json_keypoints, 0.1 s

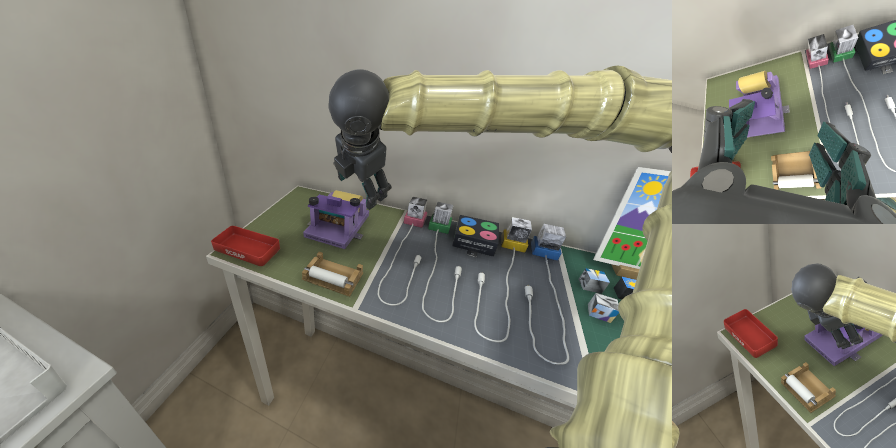R 623 -331 215, 45 -33 -83, -89 -26 -38, 82. Base. Head -25 34. Camera 130 -39 497, 75 -35 -56, -42 -91 0
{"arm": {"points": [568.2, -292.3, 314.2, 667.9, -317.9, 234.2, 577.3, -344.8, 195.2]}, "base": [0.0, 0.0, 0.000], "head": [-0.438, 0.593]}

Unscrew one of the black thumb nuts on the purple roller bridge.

{"arm": {"points": [622.0, -328.6, 319.3, 708.3, -349.0, 225.2, 618.2, -347.1, 191.5]}, "head": [-0.436, 0.594]}
